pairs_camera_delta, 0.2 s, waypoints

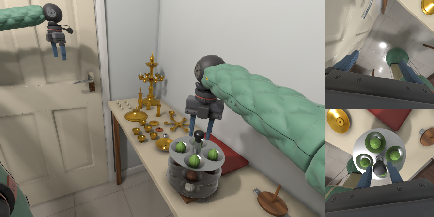R 123 83 582, -6 91 40, 95 17 -25, 42. L -567 -287 965, -6 91 40, 73 32 -60, 110. Base. Camera 521, 6 -91 -40

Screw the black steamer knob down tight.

R: position x=+0 y=+0 z=+0 rotation rx=+1.7 ry=-25.1 rz=-11.1 | L: position x=+0 y=+0 z=+0 rotation rx=+0.1 ry=+0.0 rz=+0.0
